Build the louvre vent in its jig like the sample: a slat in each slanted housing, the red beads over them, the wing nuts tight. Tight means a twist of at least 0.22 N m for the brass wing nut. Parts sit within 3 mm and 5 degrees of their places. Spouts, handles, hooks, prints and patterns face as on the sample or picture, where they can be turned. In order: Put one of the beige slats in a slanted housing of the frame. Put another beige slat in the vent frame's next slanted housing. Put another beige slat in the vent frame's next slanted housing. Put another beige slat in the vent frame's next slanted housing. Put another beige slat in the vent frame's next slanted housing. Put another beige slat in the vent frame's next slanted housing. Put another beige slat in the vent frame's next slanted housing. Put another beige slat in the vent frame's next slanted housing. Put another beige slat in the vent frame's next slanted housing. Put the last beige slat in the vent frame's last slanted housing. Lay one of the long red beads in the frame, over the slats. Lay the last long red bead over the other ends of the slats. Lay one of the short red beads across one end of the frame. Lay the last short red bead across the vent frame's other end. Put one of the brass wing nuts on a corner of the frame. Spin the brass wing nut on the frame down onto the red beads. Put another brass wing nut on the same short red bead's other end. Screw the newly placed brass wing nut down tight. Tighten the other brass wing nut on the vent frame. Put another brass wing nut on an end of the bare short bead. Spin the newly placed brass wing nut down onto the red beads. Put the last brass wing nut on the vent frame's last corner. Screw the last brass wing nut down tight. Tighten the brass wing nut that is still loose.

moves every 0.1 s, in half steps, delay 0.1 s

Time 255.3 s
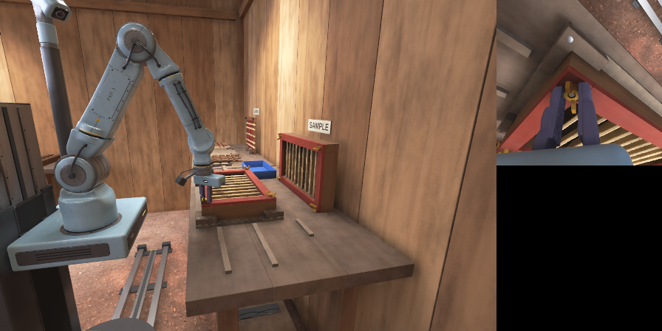C513 R463577440500600500409500542016e423456430

R503500501500536500500
R503500503500570500500
R504500505500584500500
R505500502500586500500
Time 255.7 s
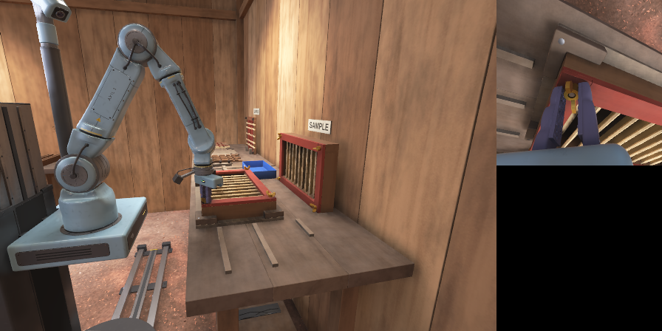C513 R463577441500600500435500576016e422456433

R507500502500586500500
R507500502500586500500
R506500500500586500500
R506500500500586500500
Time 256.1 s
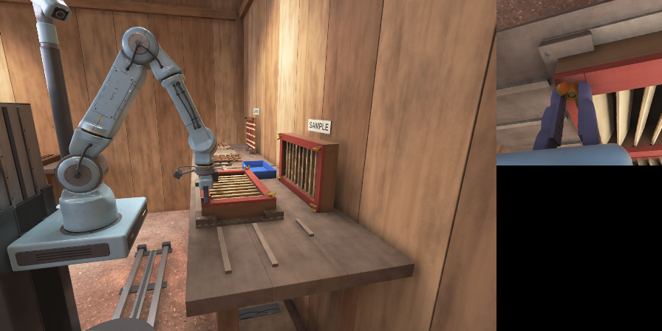C513 R464577441500600500487500599016e422456438

R506500498500570500500
R504500499500552500500
R504500499500530500500
hold
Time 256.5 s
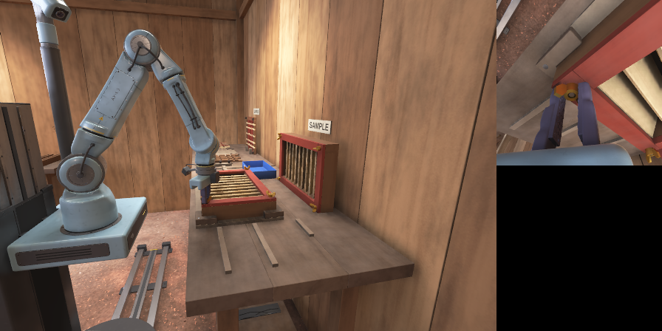C513 R465577441500600500531500595016e421457442

hold
R502500499498504501514
hold
R501500497500502500500
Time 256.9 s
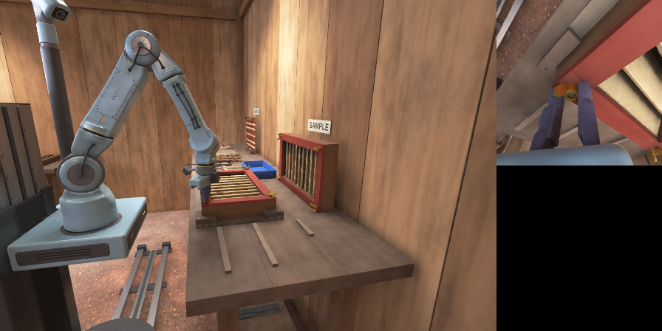C513 R465577441500600500533500594022e421457443

hold
R501498497
R500488500
R503472501
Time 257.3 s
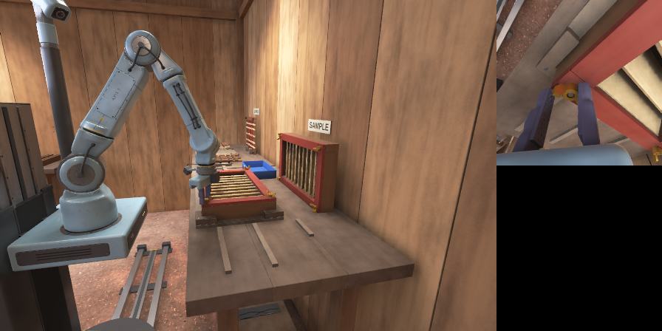C513 R465577442500600500534500594030e421457443

R510450503500502500500
R522438507500506500500
R553456513500514500500
R584486518500524500497
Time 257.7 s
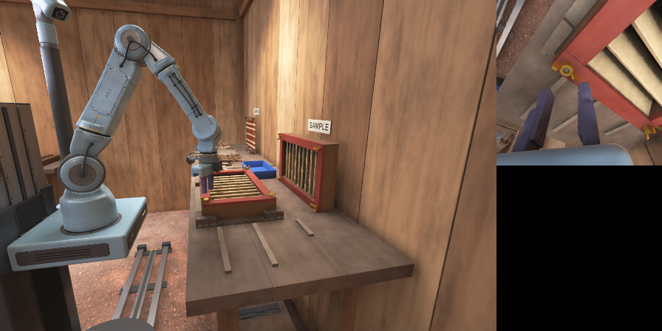C513 R469566443500600500538500593030e415454442

R602504520500530500500
R602508520500530500500
R603508522500530500500e564552539
R603510522500530500500
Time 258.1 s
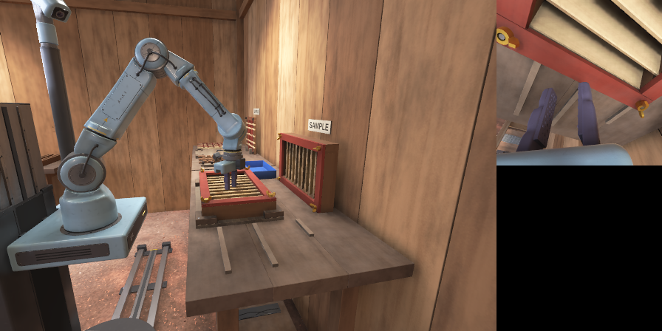C513 R490567447500600500557501582027e426461448

R599510523499530498500
R599508519499530498500
R593508519502528499500
R582508516502524499500
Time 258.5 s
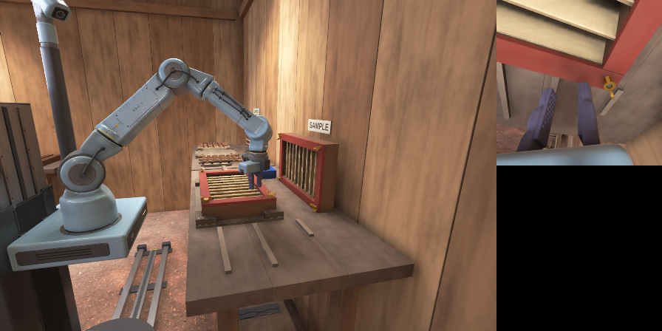C513 R514569452499600499576501565027e443478456

R559504512499518498500
R537502509499512498500
R516502503
R506502500
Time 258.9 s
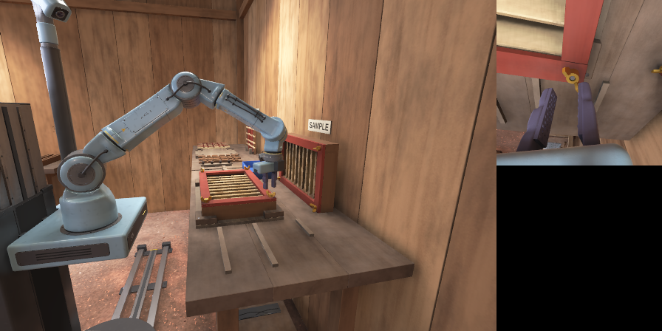C513 R523569454500600499582500557027e448484457

hold
hold
R500508500
R500518500500502500500
R500528500
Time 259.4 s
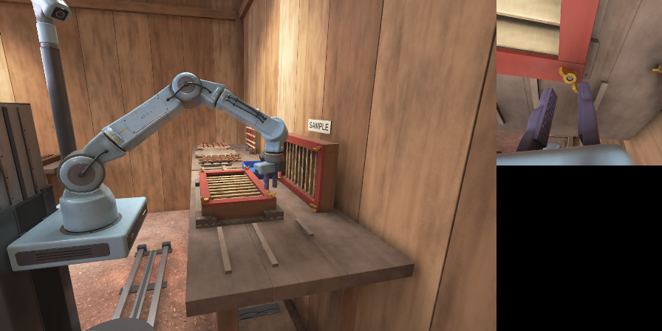C513 R523570454500600499582500557027e449485457

R499532498500502500500
R497526497
R494518496500502500500
R495510498
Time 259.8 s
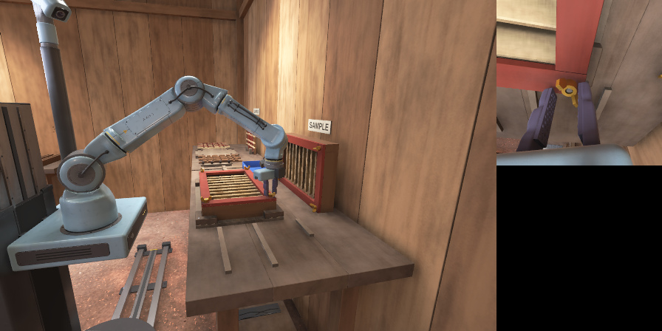C513 R523576454500600499583500556027e450487457

R498504501500500500473
hold
hold
hold
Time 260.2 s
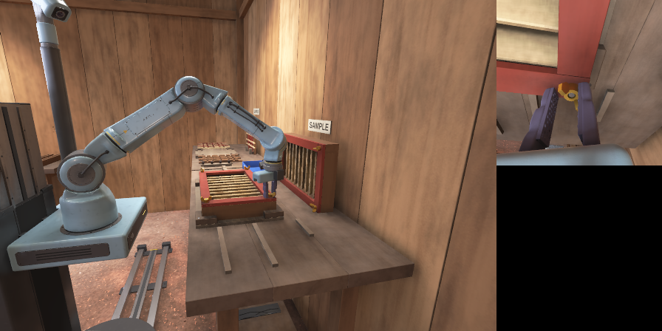C513 R523577453500600499583500556021e451488457

hold
hold
R502500499500506500500
R501500497500536500500
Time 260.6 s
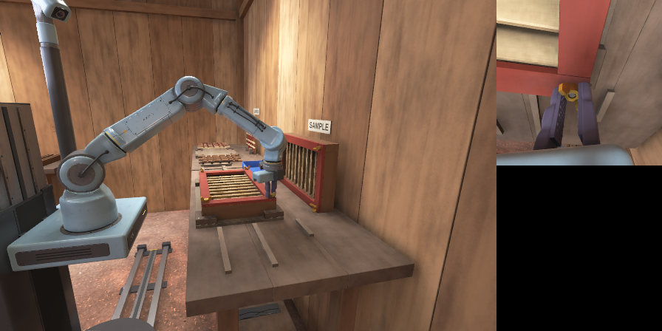C513 R523577453500600499583500556015e451488457

R502500495500568500500
R502498495500584500500
R502498493500588500500
R502498493500588500500
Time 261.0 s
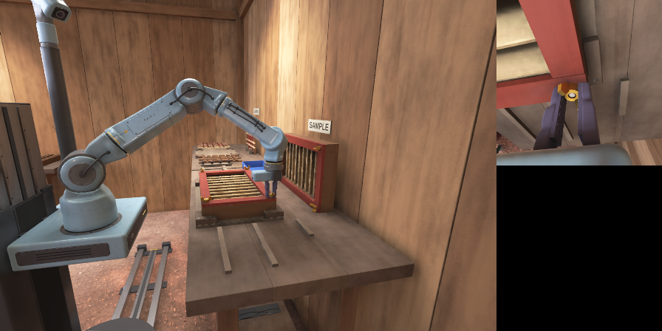C513 R523577452500600500599500516015e450490461

R500498494500584500500
R499498496499570498500
R499498496499552498500
R499498498500530500500
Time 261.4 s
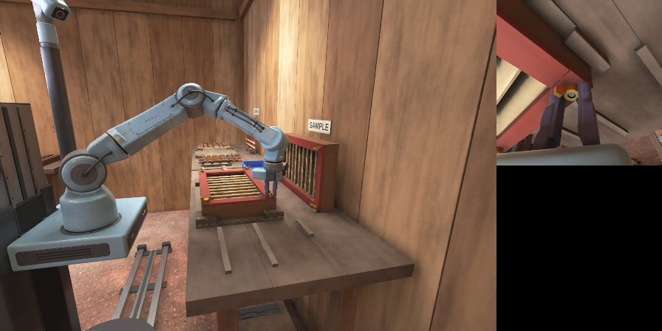C513 R523577451500600500591500459016e450493467

hold
hold
hold
hold
hold
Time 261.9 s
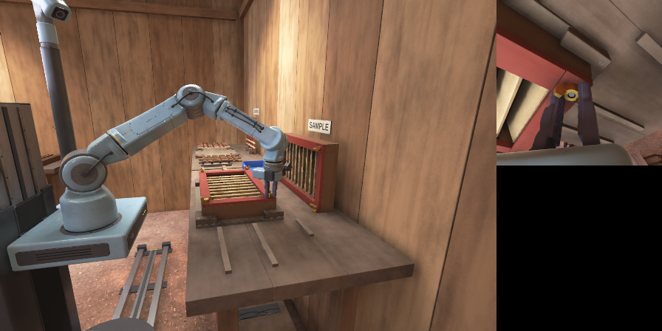C513 R523577451500600500586500449016e449494468

R501496497
hold
hold
R499496498500504500514
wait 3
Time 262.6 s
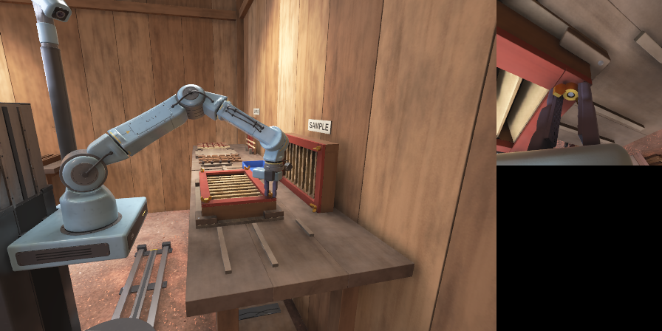C513 R523577451500600500586500448024e449493467

R500500500500502500500
hold
R500494500
R501482497
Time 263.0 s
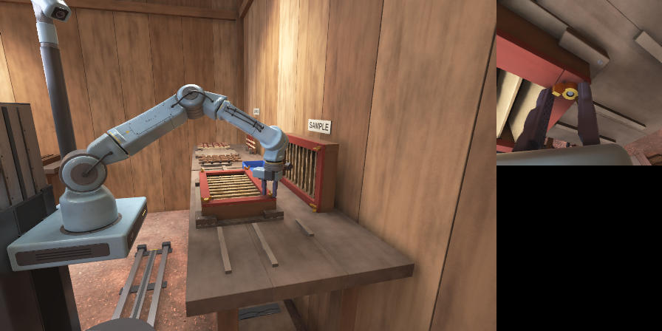C513 R523577451500600500585500447030e449493467

R499458498
R495432498
R482414496500498500509
R463408491
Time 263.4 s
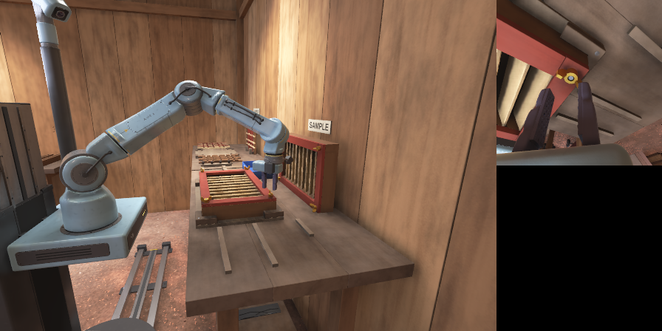C513 R523568450500600500585500447030e447489466

R449410488500498500517e444438496
R446416489
R454434490499498503519
R470456491
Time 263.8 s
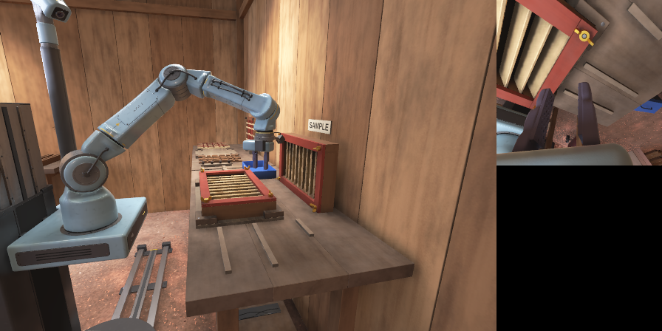C513 R513549448501600500586499449030e435476465

R486478496
R496490499500500500500
R498498501
hold
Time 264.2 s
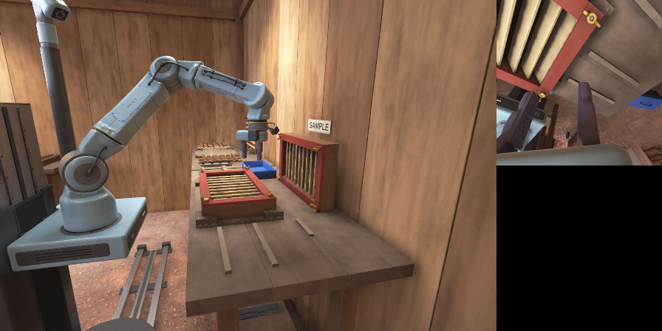C513 R509542447500600500586500449049e431471463

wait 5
R500502500
hold
hold
hold
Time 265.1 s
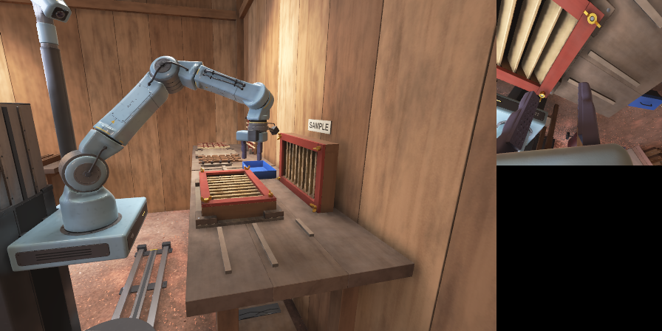C513 R509542447500600500586500449049e431471463

hold
hold
hold
hold
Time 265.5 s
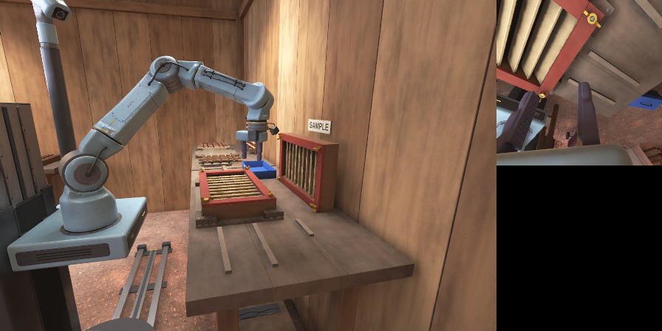C513 R509542447500600500586500449049e431471463

hold
hold
hold
hold
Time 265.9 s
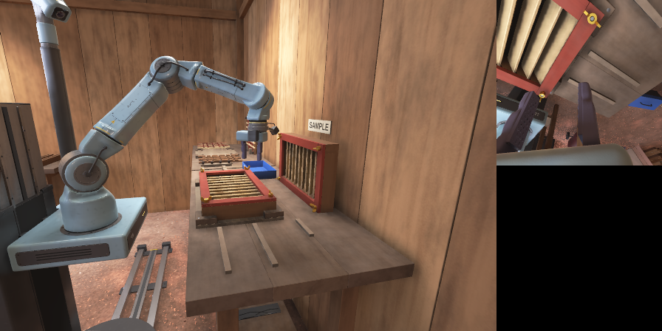C513 R509542447500600500586500449049e431471463

done
